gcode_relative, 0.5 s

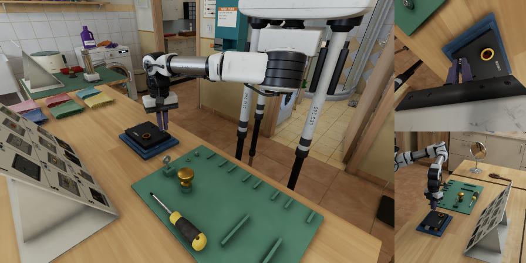R 603 -289 71, 1 0 -100, 84 -54 0, 8. Base. Camera 1050 165 435, -70 -48 -52, -56 83 -1

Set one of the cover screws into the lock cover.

G91 G1 X0.1 Y-0.2 Z-11.9 A0.0 B0.0 C0.0 S0.4
